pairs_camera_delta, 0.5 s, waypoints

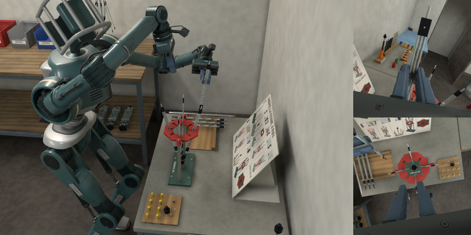R -12 -185 1359, 27 81 52, -9 56 -82, 18. L 120 -152 1491, -2 67 -74, -100 -8 -4, 12. Base. Camera 1149, -2 -82 -58

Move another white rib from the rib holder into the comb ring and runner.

R: position x=-1 y=+0 z=-2 rotation rx=+0.3 ry=+1.9 rz=+1.0 | L: position x=-89 y=+27 z=-78 rotation rx=-7.2 ry=+8.3 rz=-0.7 grip=-12 | base forward=+0 left=+0 turn_left=+0.0
